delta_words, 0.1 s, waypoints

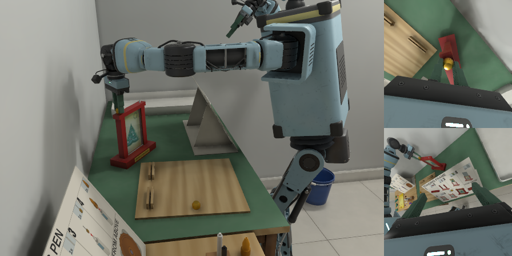R 186 186 1684, -63 68 -38, -7 43 90, 110. L -282 418 1222, 1 100 0, -59 0 81, 25. Base. Camera 652, 0 38 93, 100 1 0

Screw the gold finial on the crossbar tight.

R right 0 tipaway 0 L down 2 cw 4 close 25 B500500500
